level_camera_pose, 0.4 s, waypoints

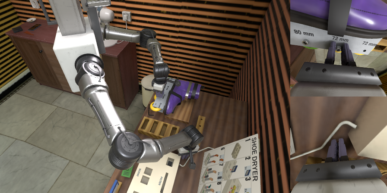R 170 864 419, -10 99 -2, -98 -10 -20, 6. L 66 760 757, 1 100 0, -36 0 -93, 19. Base. Camera 878, -2 72 70, 100 3 0
R542716355490599498402490480006 L516690439501600500464500407019 B500500500

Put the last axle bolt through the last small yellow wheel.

R543708357486599503404487474000 L514691442501600500464500407019
